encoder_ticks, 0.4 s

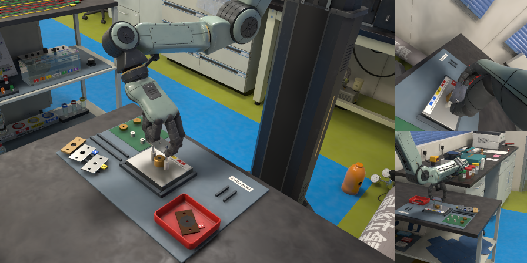R joints 12 23 73 37 -103 -99, 580 9 101, 0 0 -100, -4 100 0, 63, tips 20 14 149, 31 96 150, 9 97 150, -14 52 67. Torso joints 762. Base. Camera 1066 584 641, -61 -57 -56, -71 70 8
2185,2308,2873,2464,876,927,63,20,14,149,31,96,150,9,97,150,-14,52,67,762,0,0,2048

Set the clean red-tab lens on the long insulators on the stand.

2183,2311,2868,2464,879,927,49,20,27,148,30,89,150,8,91,149,-14,52,67,762,0,0,2048
